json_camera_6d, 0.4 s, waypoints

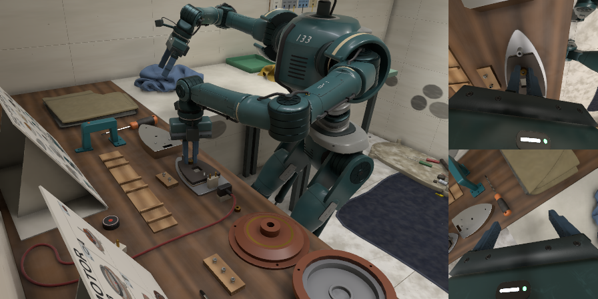R -219 -291 1306, -51 81 30, -26 -47 85, 100. L -97 26 1035, -5 88 47, 97 -7 23, 14. Base. Camera 558, 4 -88 -48
{"right": {"position": [-0.219, -0.291, 1.306], "rotation": [-0.824, -0.351, -0.445, -0.257, -0.468, 0.845], "gripper": 0.100}, "left": {"position": [-0.097, 0.026, 1.035], "rotation": [-0.234, -0.466, 0.853, 0.971, -0.071, 0.228], "gripper": 0.014}, "base": [0.000, 0.000, 0.000]}

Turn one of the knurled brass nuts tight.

{"right": {"position": [-0.219, -0.291, 1.306], "rotation": [-0.824, -0.351, -0.445, -0.257, -0.468, 0.845], "gripper": 0.100}, "left": {"position": [-0.095, 0.027, 1.036], "rotation": [-0.020, -0.474, 0.880, 0.999, 0.033, 0.040], "gripper": 0.006}, "base": [0.000, 0.000, 0.000]}
